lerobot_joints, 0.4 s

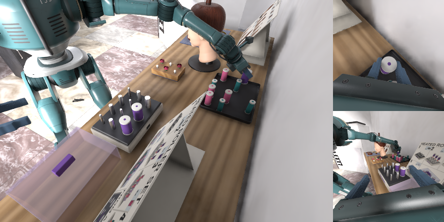R joints 23 27 -5 103 -67 85 -70, 424 -114 216, -6 99 -9, 98 8 21, 110. L joints 79 64 -95 51 -128 53 72, 536 724 84, 29 64 -71, 91 -41 0, 37. Torso joints 269. Base. Camera 897 31 550, -57 38 -73, 55 83 0
{"right_j1.pos": 22.9, "right_j2.pos": 26.5, "right_j3.pos": -5.2, "right_j4.pos": 102.9, "right_j5.pos": -67.1, "right_j6.pos": 85.4, "right_j7.pos": -69.6, "right_grip.pos": 100, "left_j1.pos": 78.6, "left_j2.pos": 64.4, "left_j3.pos": -95.1, "left_j4.pos": 51.0, "left_j5.pos": -128.3, "left_j6.pos": 52.5, "left_j7.pos": 72.5, "left_grip.pos": 34, "t1.pos": 268.8, "forward.pos": 0.0, "left.pos": 0.0, "turn_left.pos": 0.0}

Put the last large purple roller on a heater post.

{"right_j1.pos": 22.9, "right_j2.pos": 26.5, "right_j3.pos": -5.2, "right_j4.pos": 102.9, "right_j5.pos": -67.1, "right_j6.pos": 85.4, "right_j7.pos": -69.6, "right_grip.pos": 100, "left_j1.pos": 87.8, "left_j2.pos": 72.1, "left_j3.pos": -91.7, "left_j4.pos": 69.9, "left_j5.pos": -131.6, "left_j6.pos": 67.1, "left_j7.pos": 71.6, "left_grip.pos": 26, "t1.pos": 268.8, "forward.pos": 0.0, "left.pos": -0.1, "turn_left.pos": 0.0}
